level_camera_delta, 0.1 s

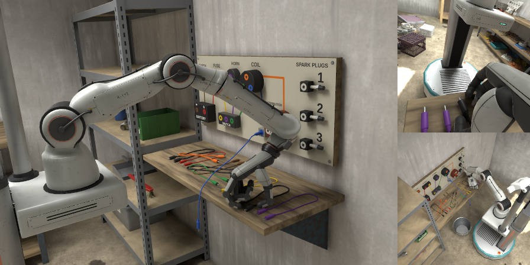R 128 554 1058, -2 95 -32, -100 0 6, 28, tips 23 32 155, 23 102 156, 9 62 106, -14 57 94, -30 55 85. Base. Camera 1315, -2 26 97, 100 7 0

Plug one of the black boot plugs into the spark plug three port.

R500505500500500500501t500500500m499500500r500501500l500501499 B500500500
